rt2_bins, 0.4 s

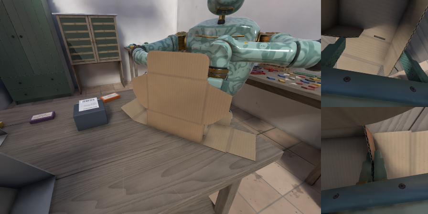R 636 -106 44, 41 9 -91, 23 -97 1, 2. L 556 119 91, 12 1 -99, -98 -12 -12, 104. Base. Camera 1064 239 365, -72 -50 -48, -57 82 -1

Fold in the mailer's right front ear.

0 128 128 128 128 128 128 255 133 128 116 128 128 126 15 128 128 128
